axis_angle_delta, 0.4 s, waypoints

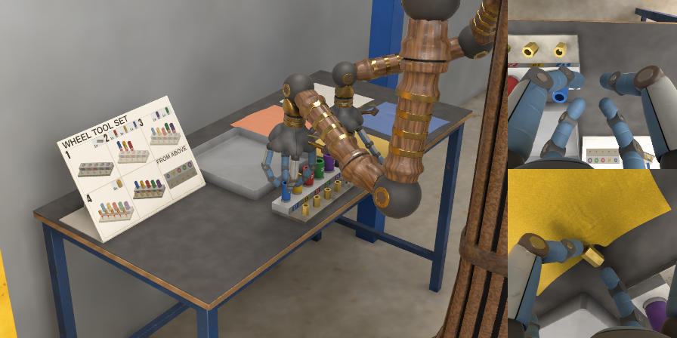R 557 -207 32, 0 -2 -100, -12 99 -2, 42, tips 0 -31 179, 144 0 159, 0 31 179, -146 0 157. L 470 207 144, 9 2 -100, -72 69 -5, 36, tips 0 28 179, 28 0 179, 0 -28 179, -28 0 179. Base. Camera -614 1698 1166, 55 -69 -47, -78 -63 0

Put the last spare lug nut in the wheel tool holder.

right position: 0.0 0.0 -1.2; rotation: -0.74 -0.45 -0.50 0.7; gripper: 4.2; thumb: 0.0 0.0 0.0; index: 0.2 0.0 -0.2; middle: 0.0 0.0 0.0; ring: 0.0 0.0 0.0
left position: 0.0 0.0 0.0; rotation: -0.58 0.47 0.67 0.3; gripper: 3.6; thumb: 0.0 0.0 0.0; index: 0.0 0.0 0.0; middle: 0.0 0.0 0.0; ring: 0.0 0.0 0.0
base: 0.0 0.0 0.0
